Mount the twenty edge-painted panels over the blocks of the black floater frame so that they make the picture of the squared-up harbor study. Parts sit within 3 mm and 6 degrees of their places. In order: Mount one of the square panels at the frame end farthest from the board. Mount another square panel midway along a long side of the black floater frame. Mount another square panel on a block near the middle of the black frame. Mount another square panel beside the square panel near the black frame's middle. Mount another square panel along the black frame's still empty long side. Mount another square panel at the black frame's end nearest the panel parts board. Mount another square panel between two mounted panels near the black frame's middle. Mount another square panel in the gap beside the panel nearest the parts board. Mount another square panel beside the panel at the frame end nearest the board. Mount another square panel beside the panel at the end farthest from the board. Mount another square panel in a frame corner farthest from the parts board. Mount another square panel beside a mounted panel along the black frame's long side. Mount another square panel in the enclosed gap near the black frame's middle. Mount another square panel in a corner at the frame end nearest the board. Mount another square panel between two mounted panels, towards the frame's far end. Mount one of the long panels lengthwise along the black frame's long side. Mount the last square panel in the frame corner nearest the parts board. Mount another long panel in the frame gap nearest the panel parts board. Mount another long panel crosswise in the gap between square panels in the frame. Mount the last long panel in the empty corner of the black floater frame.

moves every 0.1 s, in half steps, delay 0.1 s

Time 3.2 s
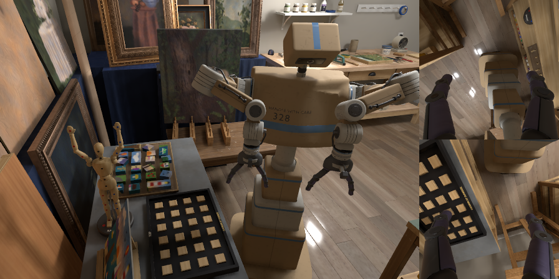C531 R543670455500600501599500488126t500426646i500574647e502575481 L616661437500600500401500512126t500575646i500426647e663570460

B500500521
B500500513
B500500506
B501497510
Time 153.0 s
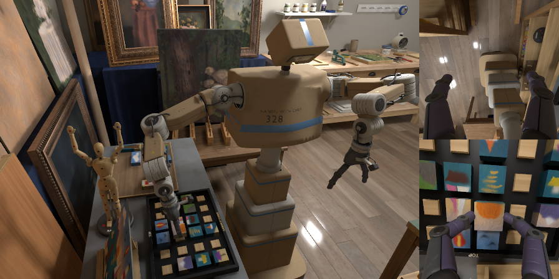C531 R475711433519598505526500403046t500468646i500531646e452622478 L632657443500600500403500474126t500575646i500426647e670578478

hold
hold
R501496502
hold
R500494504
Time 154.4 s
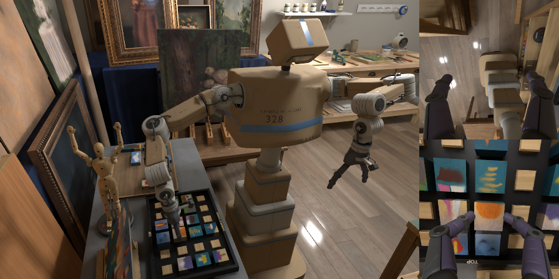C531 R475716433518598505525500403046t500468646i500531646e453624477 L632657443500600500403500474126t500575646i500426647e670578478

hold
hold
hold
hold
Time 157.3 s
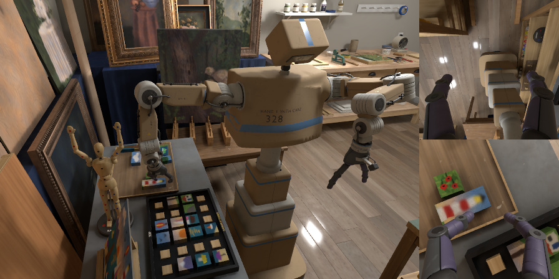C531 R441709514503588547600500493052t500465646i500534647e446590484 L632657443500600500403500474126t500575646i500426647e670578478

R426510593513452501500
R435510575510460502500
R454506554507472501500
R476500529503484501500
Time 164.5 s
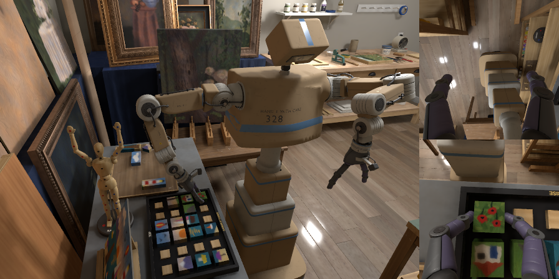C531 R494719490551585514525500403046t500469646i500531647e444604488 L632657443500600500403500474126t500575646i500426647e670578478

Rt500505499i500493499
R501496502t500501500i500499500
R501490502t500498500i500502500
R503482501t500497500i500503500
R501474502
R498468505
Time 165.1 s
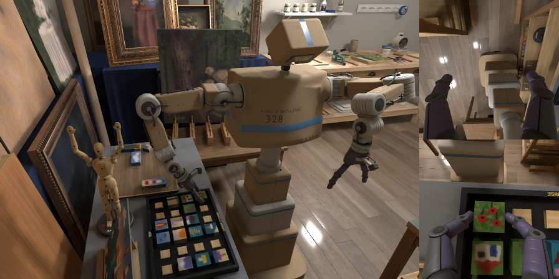C531 R494717489551585514525500403051t500466646i500534647e444601487 L632657443500600500403500474126t500575646i500426647e670578478

R485462524498504505500
R469460547496508511500
R451468575496512515500
R435482593496516520500
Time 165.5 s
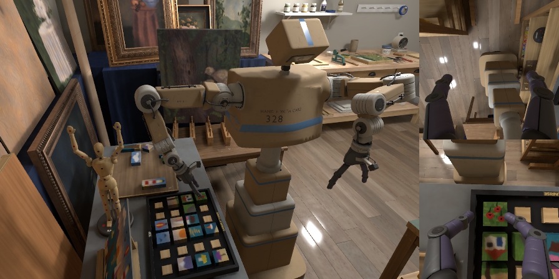C531 R489710496547588510522500402053t500465646i500534647e445591487 L632657443500600500403500474126t500575646i500426647e670578478

R426490604496520524500
R424494605496520526500
R426496604497518528500
R425498606497520528500
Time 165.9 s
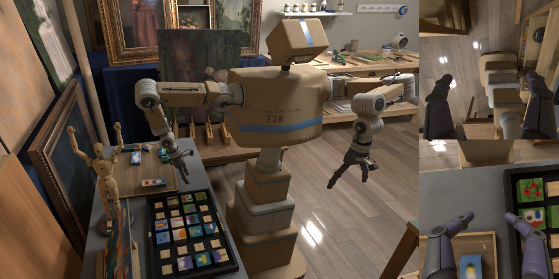C531 R471708520529596502507500400053t500465646i500534647e444594489 L632657443500600500403500474126t500575646i500426647e670578478

R427498606499520527500
R423498607501520526500
R425498606501520526500
R428500603501520526500
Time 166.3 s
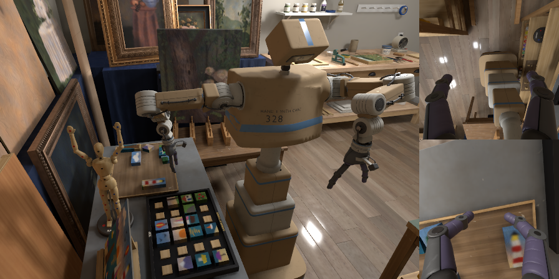C531 R456708539514599500494501400053t500465646i500534647e443609498 L632657443500600500403500474126t500575646i500426647e670578478

R427500606502520528500e503556575
R427500601502520528500
R426498604504520529500
R426502604506520528500
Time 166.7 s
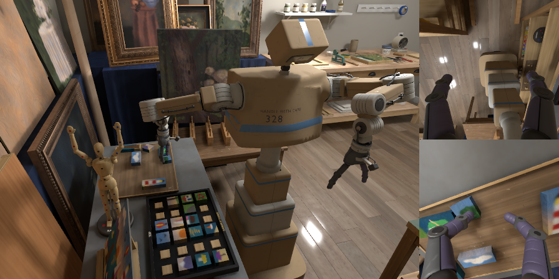C531 R439708561495600501480500402053t500465646i500534647e444619515 L632657443500600500403500474126t500575646i500426647e670578478

R425504602506520528500
R425506602506520528500
R426512599508520527500e527522569
R427516597509520525500e532522567
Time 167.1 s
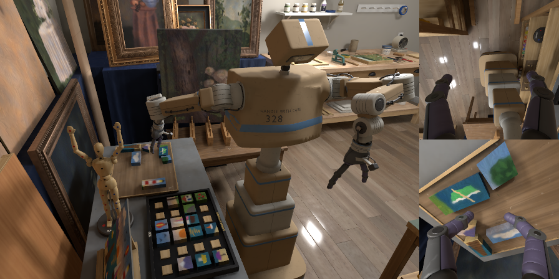C531 R423709583478597508467500406053t500465646i500534647e449623531 L632657443500600500403500474126t500575646i500426647e670578478

R441514577507516521500
R455508556506512517500
R475504531505506511500
hold
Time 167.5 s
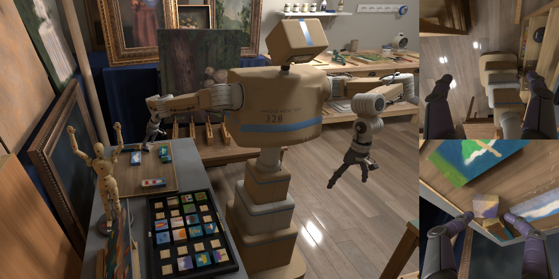C531 R411711597468594515458500409053t500465646i500534647e454625541 L632657443500600500403500474126t500575646i500426647e670578478

R499500503502502504500
hold
hold
hold
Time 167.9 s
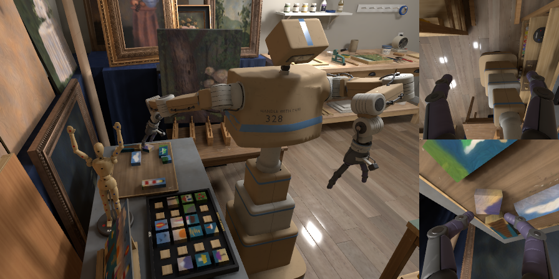C531 R410711598466593516457500410053t500465646i500534647e454625541 L631657443500600500403500474126t500575646i500426647e670578478

hold
R502498499
R502500499
hold
hold
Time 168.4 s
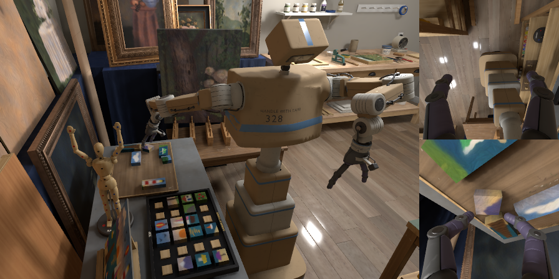C531 R410712598466593516457500410053t500465646i500534647e454625541 L632657443500600500403500474126t500575646i500426647e670578478

hold
R504512505t500498500i500502500
R505526506
R504532505t500498500
R503532503
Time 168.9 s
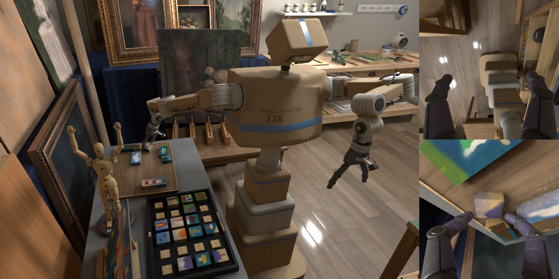C531 R411716598466593516457500410056t500464646i500536647e456628543 L632657443500600500403500474126t500575646i500426647e670578478

R503522501
R503512501
hold
hold
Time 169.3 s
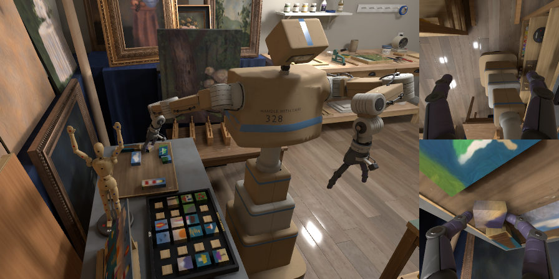C531 R411720598466593516457500410057t500463646i500536647e458630545 L632657443500600500403500474126t500575646i500426647e670578478

R501498502
hold
hold
Rt500505500i500495500
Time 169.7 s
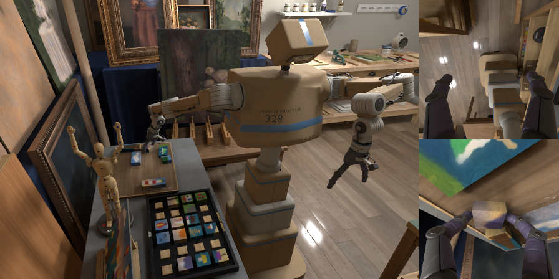C531 R411720598466593516457500410056t500463646i500536647e458630545 L632657443500600500403500474126t500575646i500426647e670578478

hold
Rt500505500i500495500
Rt500505500i500495500
Rt500502499i500496499
Rt500505499i500491498
Rt500508498i500486497
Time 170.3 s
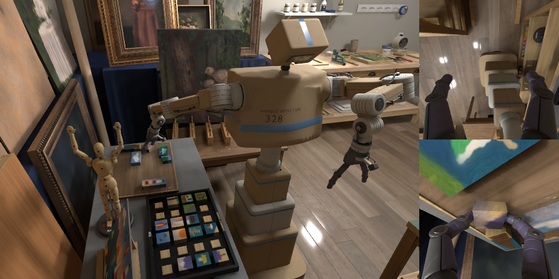C531 R411720598466593516457500410047t500468646i500531647e458630545 L632657443500600500403500474126t500575646i500426647e670578478

Rt500509498
R503496501t500510498i500486497
R503486501
R501476502
R500466500
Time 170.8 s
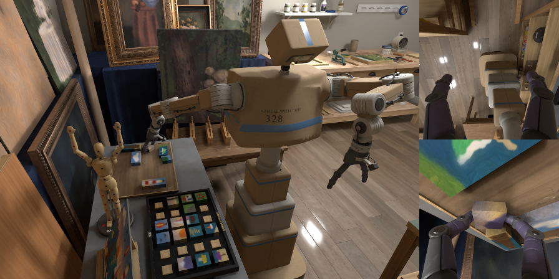C531 R411719599466593516457500410046t500468646i500531647e457628544 L632657443500600500403500474126t500575646i500426647e670578478

R503460497498498501500
R511458475498490501500
R523460450500480500500
R533468419500470500500e464492420
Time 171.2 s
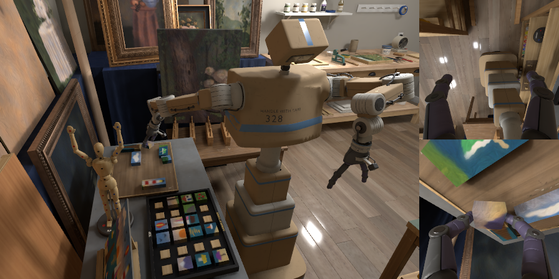C531 R412711595465593514461500408046t500468646i500531647e451624535 L632657443500600500403500474126t500575646i500426647e670578478

R541478396500462500500e471498417
R545488385499458498500
R546496384499456498500
R547500382499454498500
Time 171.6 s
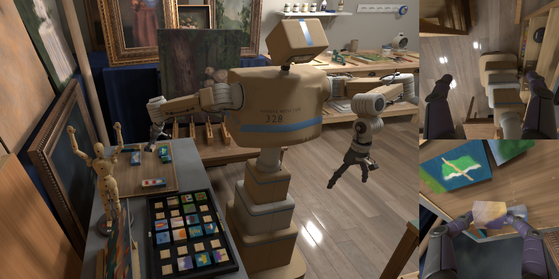C531 R421707573463593505488500401046t500468646i500531647e445622519 L632657443500600500403500474126t500575646i500426647e670578478

R547500382497454499500
R548498379497454499500
R548498377497454499500e488462455
R548500377499454498500
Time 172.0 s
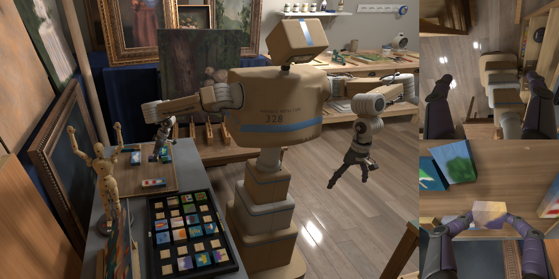C531 R431707547463592493520501402046t500469646i500531647e443617508 L632657443500600500403500474126t500575646i500426647e670578478

R548500379499454498500
R550498378497454499500
R547498382497454499500
R547498380499454498500
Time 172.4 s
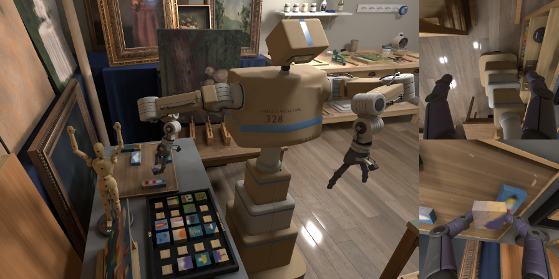C531 R442707518468593480554501416046t500469646i500531647e443610498 L632657443500600500403500474126t500575646i500426647e670578478

R546498383499456498500
R547496382499456498500
R547496382499456498500
R545496385499456498500
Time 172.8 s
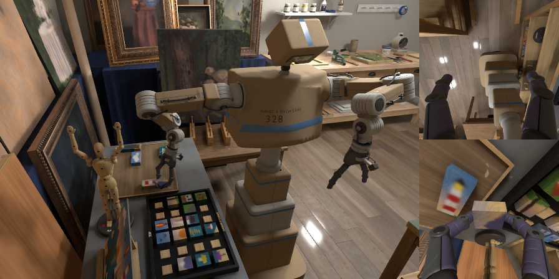C531 R451708495475593472576501435046t500469646i500531647e444600489 L632657443500600500403500474126t500575646i500426647e670578478

R546496383499454498500
R546496383499456498500
R547496380499456498500
R545496385500456500500
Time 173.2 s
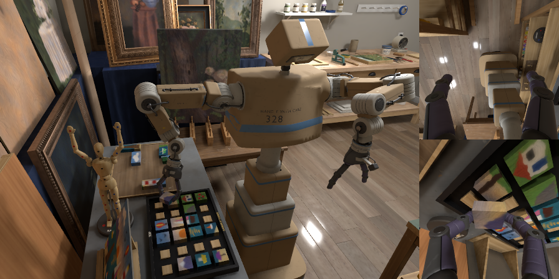C531 R461708469486593465593500463046t500469646i500531647e446591484 L632657443500600500403500474126t500575646i500426647e670578478

R544496383500454500500
R545502385502456499500
R546510383502456499500
R542512384501456502500
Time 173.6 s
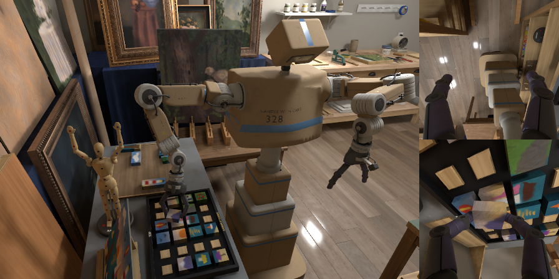C531 R471708443498593462600500494046t500469646i500531647e446596484 L632657443500600500403500474126t500575646i500426647e670578478

R540510390501458502500
R535506412500466500500
R528504435500474500500
R516502467
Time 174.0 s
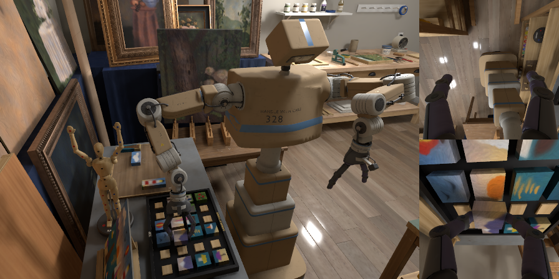C531 R479711422509593463597499522046t500469646i500531647e447615484 L631657443500600500403500474126t500575646i500426647e670578478

R507498490
hold
hold
hold
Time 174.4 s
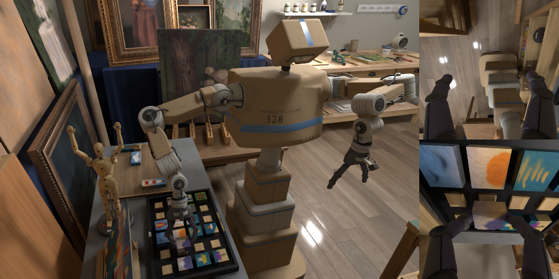C531 R480712418510593464597500525046t500469646i500531647e447617484 L632657443500600500403500474126t500575646i500426647e670578478

hold
R500496504500498500500
hold
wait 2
R496510502
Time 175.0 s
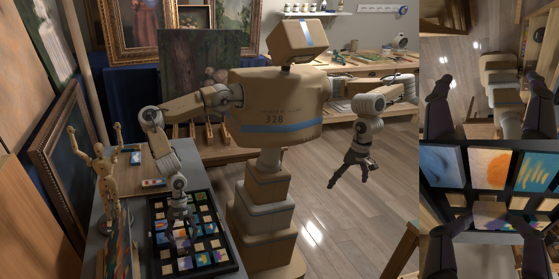C531 R480712419510593464596500526046t500469646i500531647e447616484 L632657443500600500403500474126t500575646i500426647e670578478

R496526500
R498530501
R501524502
R500516504
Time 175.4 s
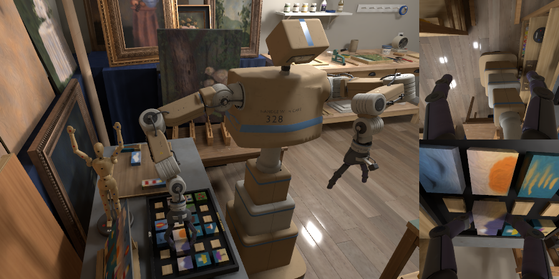C531 R479717418510593464596500526046t500469646i500531647e449621484 L632657443500600500403500474126t500575646i500426647e670578478

R502512504
R501504502
hold
R501496502
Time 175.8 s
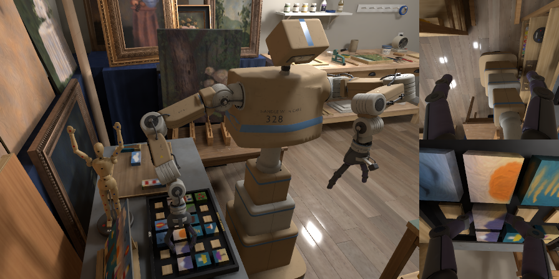C531 R479720418510593464596500526046t500469646i500531647e449623484 L632657443500600500403500474126t500575646i500426647e670578478

hold
Rt500507499i500490498
Rt500502500i500496500
R501494502t500499500i500501500
R501488502t500497500i500503500
R502480504t500496500i500505500
R502470504
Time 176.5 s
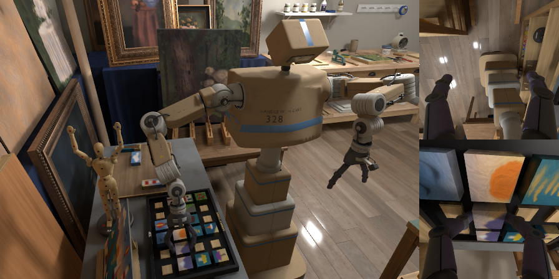C531 R479719418510593464596500526051t500466646i500533647e449622484 L632657443500600500403500474126t500575646i500426647e670578478

R499462507
R495458527503500501500
R487458554505500502500
R480470586508502503500
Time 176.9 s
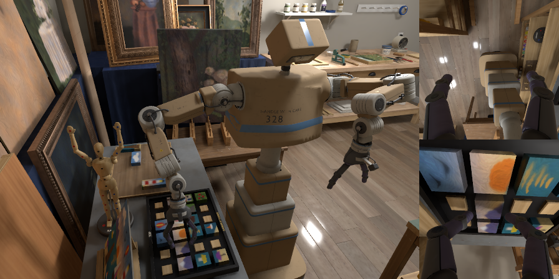C531 R478711422509593465597500526056t500464646i500536647e446610484 L632657443500600500403500474126t500575646i500426647e670578478

R477484609510502502500
R473492620510504502500
R470496623512504501500
R470498623512504501500
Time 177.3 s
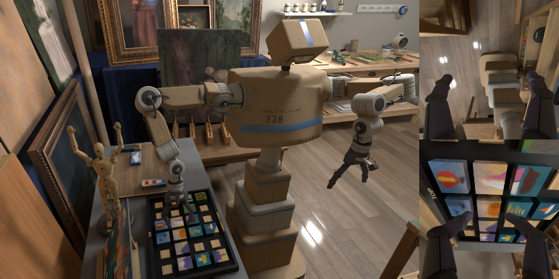C531 R472708445506596471597501524056t500464646i500536647e447590483 L632657443500600500403500474126t500575646i500426647e670578478

R470498623512502501500
R469496626512502501500
R470496623510504502500
R470498628511504504500
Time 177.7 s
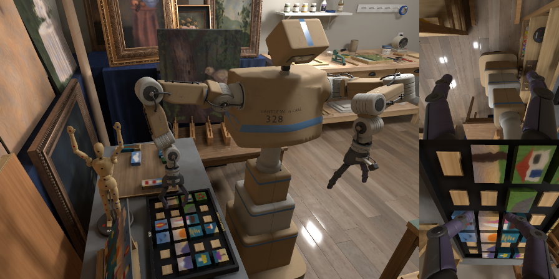C531 R466708471505598479598500522056t500464646i500536647e448585483 L632657443500600500403500474126t500575646i500426647e670578478

R469498626512504503500
R470498623512504501500
R471498625512504501500
R471498625511504504500
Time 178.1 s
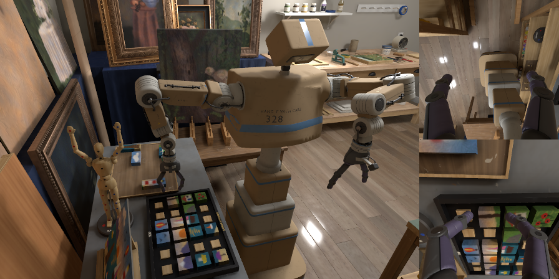C531 R459709498502599488598500519056t500464646i500536647e446590485 L632657443500600500403500474126t500575646i500426647e670578478

R471498625511504504500
R471500621510504502500
R471502616512504501500
R476504597510502502500
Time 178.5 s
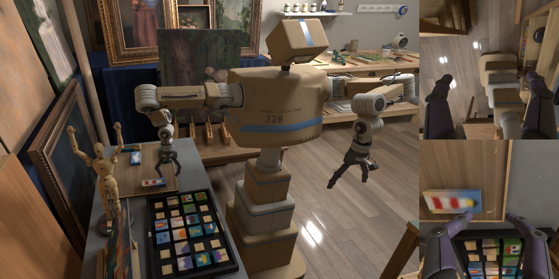C531 R452709524501600496599500516056t500464646i500536647e443601492 L632657443500600500403500474126t500575646i500426647e670578478

R485504568505502502500
R493502538
hold
R501498502
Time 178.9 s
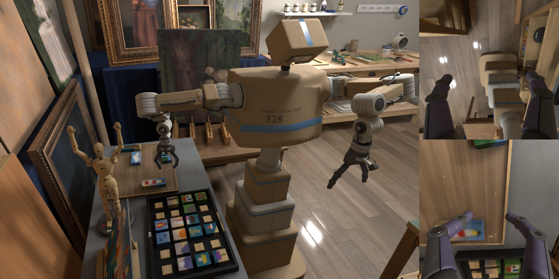C531 R449710536500600499599500515056t500464646i500536647e443606496 L632657443500600500403500474126t500575646i500426647e670578478

hold
hold
hold
hold
R502498499
